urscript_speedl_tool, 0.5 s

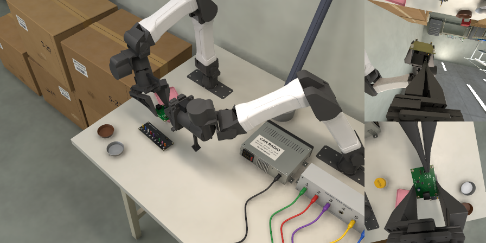R -75 857 824, 24 91 -35, -75 -5 -66, 49. L -56 828 786, -64 12 76, -77 -3 -64, 0. Camera 995, -1 74 67, 100 1 0

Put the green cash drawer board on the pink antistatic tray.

speedl(in_tool([0.003, 0.000, -0.002, -0.01, 0.03, -0.02]), a=5) # right
rq_move(123) # right
speedl(in_tool([-0.007, 0.005, 0.001, 0.00, -0.02, 0.08]), a=5) # left
rq_move(255) # left
